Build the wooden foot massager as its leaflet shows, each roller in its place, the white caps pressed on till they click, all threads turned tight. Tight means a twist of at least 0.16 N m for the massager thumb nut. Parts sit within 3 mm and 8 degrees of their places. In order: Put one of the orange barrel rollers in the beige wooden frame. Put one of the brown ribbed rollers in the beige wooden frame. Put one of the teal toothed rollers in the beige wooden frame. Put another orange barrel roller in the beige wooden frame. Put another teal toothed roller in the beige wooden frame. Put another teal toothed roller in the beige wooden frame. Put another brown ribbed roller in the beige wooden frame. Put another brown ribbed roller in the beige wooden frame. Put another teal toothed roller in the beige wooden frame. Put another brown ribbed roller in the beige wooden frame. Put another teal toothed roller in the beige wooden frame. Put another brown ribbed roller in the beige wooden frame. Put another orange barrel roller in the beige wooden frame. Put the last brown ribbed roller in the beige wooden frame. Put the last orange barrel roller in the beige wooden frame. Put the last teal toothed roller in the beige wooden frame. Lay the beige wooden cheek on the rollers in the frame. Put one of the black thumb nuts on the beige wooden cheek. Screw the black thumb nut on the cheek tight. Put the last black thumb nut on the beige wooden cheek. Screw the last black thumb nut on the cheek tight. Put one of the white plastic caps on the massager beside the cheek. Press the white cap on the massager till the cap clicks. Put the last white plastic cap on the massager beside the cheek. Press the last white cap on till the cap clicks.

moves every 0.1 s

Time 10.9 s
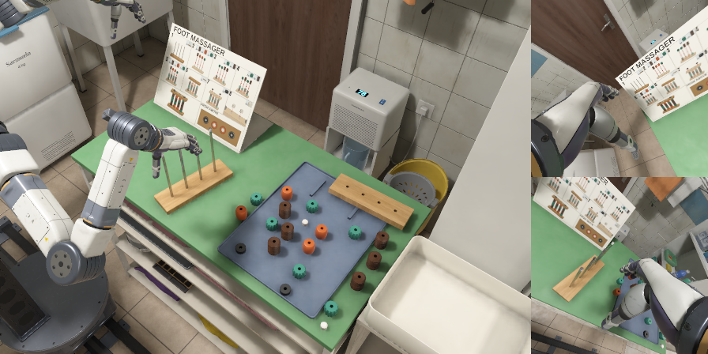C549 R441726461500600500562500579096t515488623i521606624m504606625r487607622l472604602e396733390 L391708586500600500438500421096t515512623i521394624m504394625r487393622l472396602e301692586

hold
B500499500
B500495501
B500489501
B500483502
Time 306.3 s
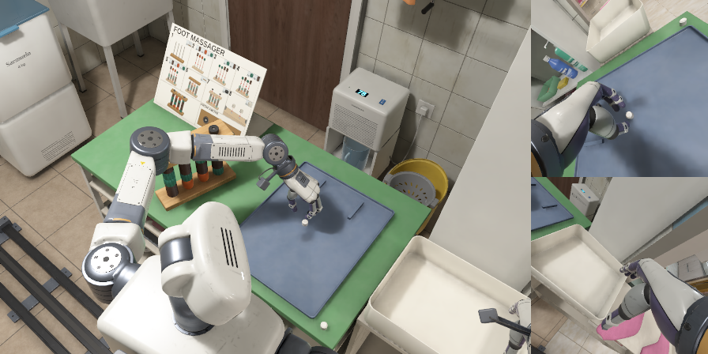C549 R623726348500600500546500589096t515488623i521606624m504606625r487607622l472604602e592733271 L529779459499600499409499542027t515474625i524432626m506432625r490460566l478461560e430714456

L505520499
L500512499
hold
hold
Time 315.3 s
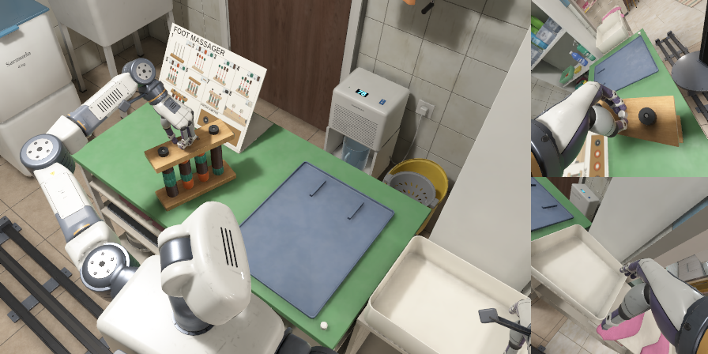C549 R623726348500600500546500589096t515488623i521606624m504606625r487607622l472604602e591733270 L440740491500600500409500542013t515467624i524440626m506439626r490459566l478461559e375703439

L500501500t500496500i500501499
Lt500498499i500503499m500503499
Lt501491497i499506498m500507498r500500498l501500499
L500500500t501489496i499508498m499508497r500500497l501500497
hold
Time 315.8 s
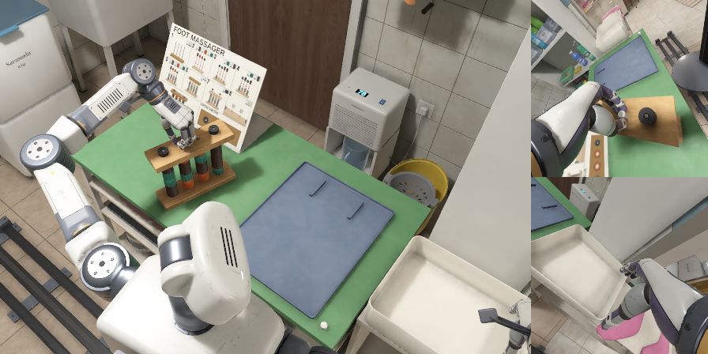C549 R623726348500600500546500589096t515488623i521606624m504606625r487607622l472604602e591733270 L440740491500600499409500542010t515466624i524441626m506440626r490459564l479461558e375703439

Lt501489497i498507498r500500497
L500499500t501488496m500507497r500500497l500500498
L500498500l500500498
Li499508497r500500497l500500498
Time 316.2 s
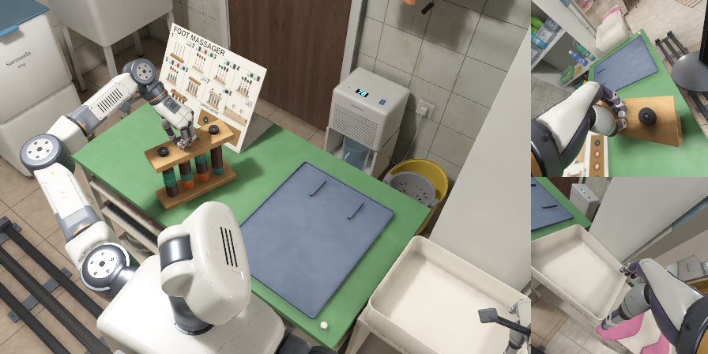C549 R623726348500600500546500589096t515488623i521606624m504606625r487607622l472604602e592733270 L440740491500600499409500542009t515465624i524441626m506441625r491460560l479460555e375703439

Lt501488496l500499498
Lt501487496m500508497r500500497l500499498
L500498500t501485495i498509497m500509496l500499498
Lm500508496
L500499500t500493498i499504499m500504498
L500500500t500501500i500499500m499500500r500500501l500500501
Lt500503500i500498500m500498500
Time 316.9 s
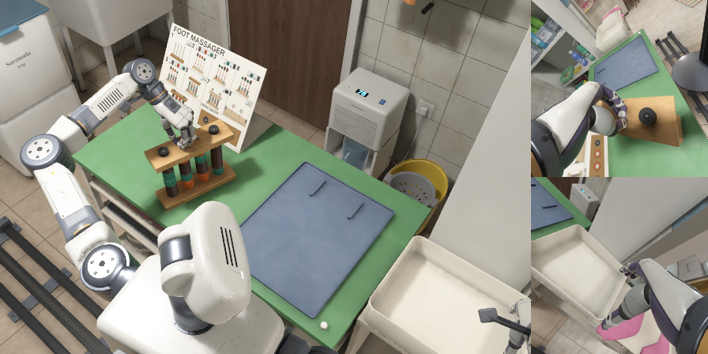C549 R623726348500600500546500589096t515488623i521606624m504606625r487607622l472604602e592733270 L440740491500600500409500542011t515466624i525441626m506440626r491460558l478459552e375703439

L500499500t500504500i500496500m500496500
L500493500t500508500i500490499m500491499r500500502l500500502
L500483500i499491499l500500503
L507480492i499494500m500495500r499499504
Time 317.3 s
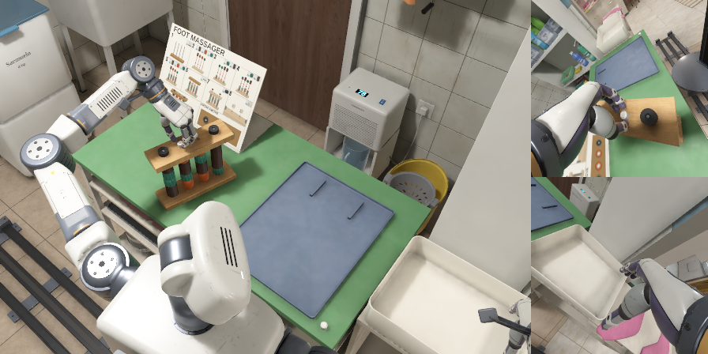C549 R623726348500600500546500589096t515488623i521606624m504606625r487607622l472604602e592733270 L440737491500600500409500542026t515473624i524433625m506432625r491460560l478459555e375703439

L518485479500498500500t500501500i499499500m500499500r499500504
L529496467500497500500l500500502e491498493
L534506461500497500500r500500502e491498493
L536512457500497500500r500500502
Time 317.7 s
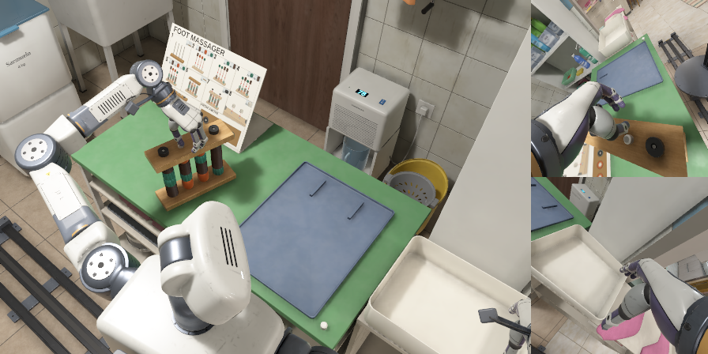C549 R623726348500600500546500589096t515488623i521606624m504606625r487607622l472604602e591733270 L449734481500600500408500539028t515474624i524431625m506431625r490460564l478459557e373701437

L537514457500496500500r500500502l500500501
L538514456500496499500
L538514457500496499500
L537515457499496499500l501501501
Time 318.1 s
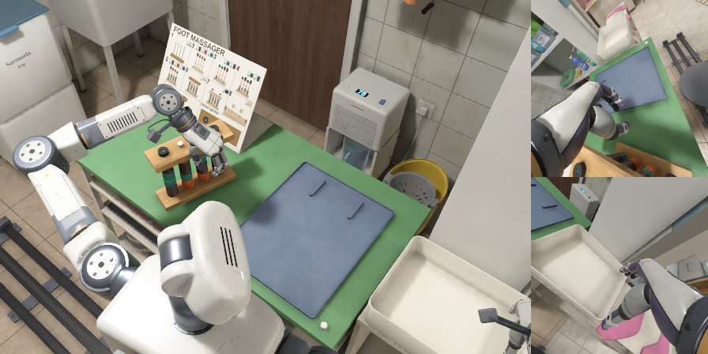C549 R623726348500600500546500589096t515488623i521606624m504606625r487607622l472604602e591733270 L464740464499600500406499534028t515474624i524432625m506431625r490460566l478459558e372703437

L538515457499496499500e510497507
L538515457500497499500
L538514456500497500500
L538515456500497500500l500501501
